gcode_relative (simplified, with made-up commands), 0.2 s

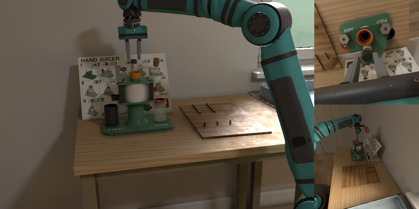R 676 435 298, 0 0 -100, 9 100 0, 30. Camera -672 712 505, 92 -25 -29, -27 -96 -3

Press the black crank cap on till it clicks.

G91 G1 X-0.1 Y-0.2 Z1.2
